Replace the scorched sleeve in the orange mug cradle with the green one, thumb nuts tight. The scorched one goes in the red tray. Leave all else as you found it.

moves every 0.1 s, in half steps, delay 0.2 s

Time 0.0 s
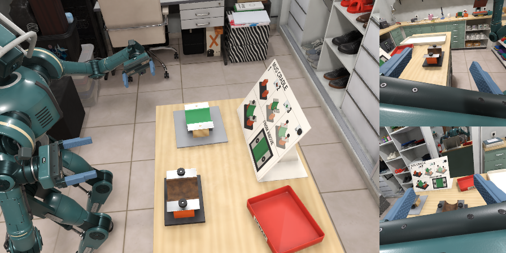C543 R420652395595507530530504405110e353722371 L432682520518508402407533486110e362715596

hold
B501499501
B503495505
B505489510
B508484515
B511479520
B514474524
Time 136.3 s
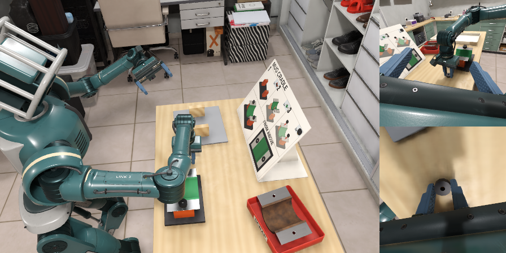C543 R476744463500600500600500503029e468680389 L452682511550508414417533454110e359715559

R500432500500402500500
R499432497500400500500
R497438489500400500500
R495448479500400500500
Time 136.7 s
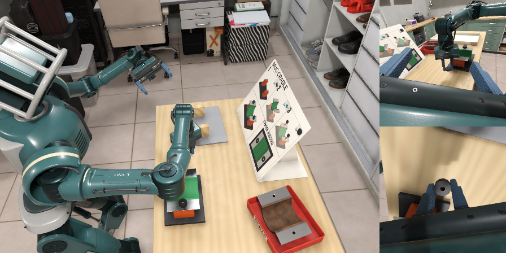C543 R476731463500600500580500560029e468674388 L452682511550508414417533454110e359715559

R492462462500400500500
R490472450500398500500
R487480439500398500500e491492439
R486486436500400500500e487490437
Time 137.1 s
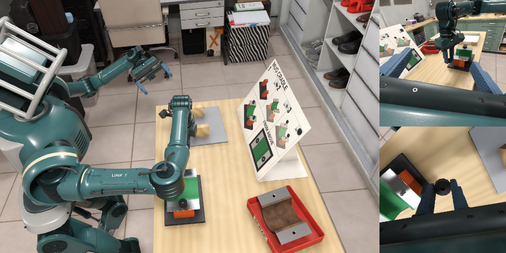C543 R475720459500600500520500598029e468669383 L452682511550508414417533454110e359715559

R486486432500398500500
R487488435498402499500
R488488444498418499500
R490492459500438500500
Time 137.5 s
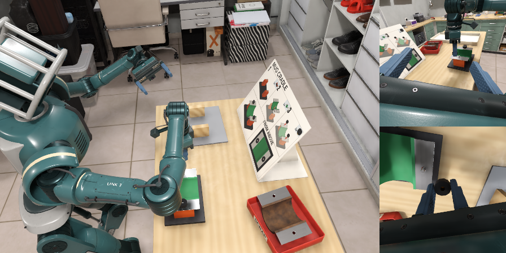C543 R472717445500600501449499586029e465668370 L452682511550508414417533454110e359715559

R495496479500466500500
hold
R500500500
hold
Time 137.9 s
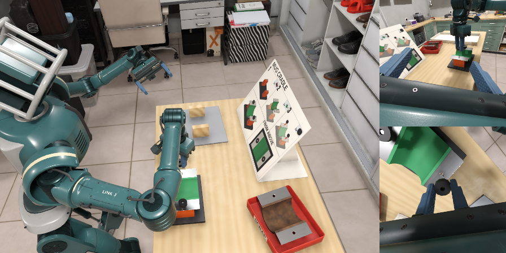C543 R470715436500600501416500554029e462668361 L452682511550508414417533455110e359715559

R500502500500500500500
R502514501
R504526502
R503532499
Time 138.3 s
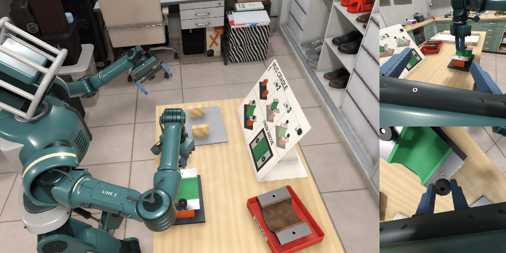C543 R470715436500600500416500554029e462668361 L452682511550508414417533454110e359715559

R501530498
R500524500
R500520500
R500514500
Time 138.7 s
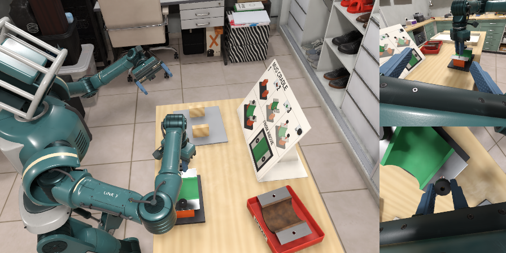C543 R471721436500600500416500554029e462671361 L452682511550508414417533454110e359715559

R500510500
R500506500
R500506500
R500510500
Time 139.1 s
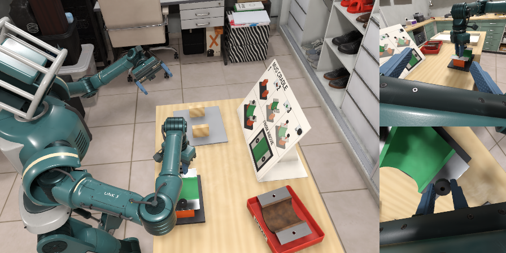C543 R471724436500600500416500554029e462672361 L452682511550508414417533454110e359715559

R500508500
hold
hold
hold
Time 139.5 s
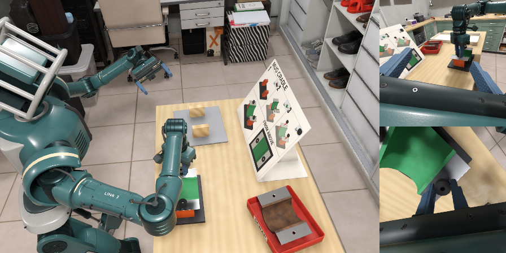C543 R471726436500600500416500554029e462673361 L452682511550508414417533454110e359715559

R502502501
R502506501
R502508501
R502508501500508500500
R502510501500548500500
R502510501500592500500e502496501
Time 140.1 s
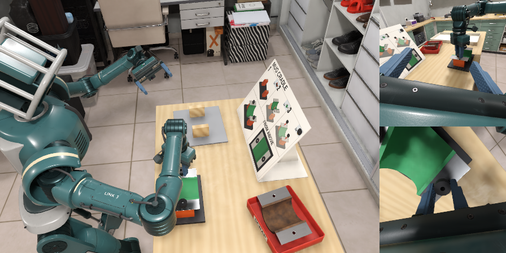C543 R471726436500600500416500554029e462673361 L452682511550508414417533454110e359715559

R502510501500616500500
R502510501500622500500
R502510501500622500500
R502510501500620500500
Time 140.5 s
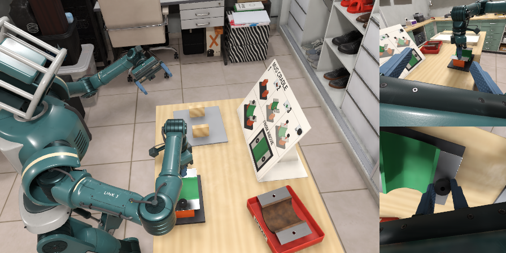C543 R471726436500600500456500590029e462672361 L451682511550508414417533455110e359715559

R502510501501622503500
R502510501501622503500e501500503
R502510501500624500500e500498500
R501510503500624500500
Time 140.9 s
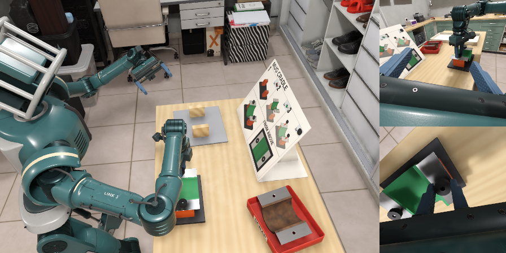C543 R471726436500600500540500592029e462673361 L451682511550508414417533455110e359715559

R501510503500622500500
R501510503500622500500
R503510504501622503500e502498501
R504510502502620501500
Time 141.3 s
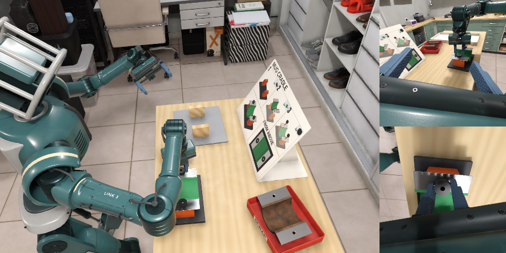C543 R471726436501600500596499528029e462673361 L451682511550508414417533455110e359715559

R504510502500622500500
R504510502500620500500
R504510502502622501500
R504510502502624501500
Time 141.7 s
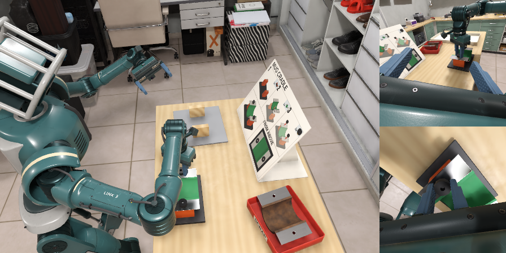C543 R470726436500600500583500445029e462673361 L451682511550508414417533454110e359715559

R504510502500622500500e501498498
R504510502500620500500
R504510502502622501500
R504510502502622501500
